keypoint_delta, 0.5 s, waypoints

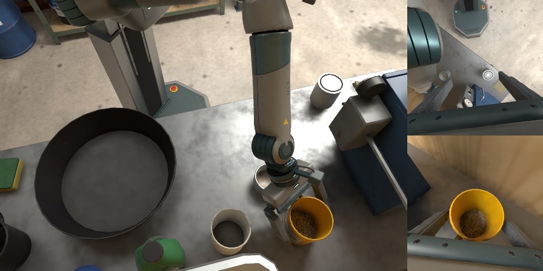R 239 757 144, 41 77 -49, -76 0 -65, 128. L 231 370 555, 0 100 0, 53 0 85, 128. Camera 1697, -2 88 47, 100 2 0

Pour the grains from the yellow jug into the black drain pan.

R500501500474499477529500523 L500500501500500499500499499
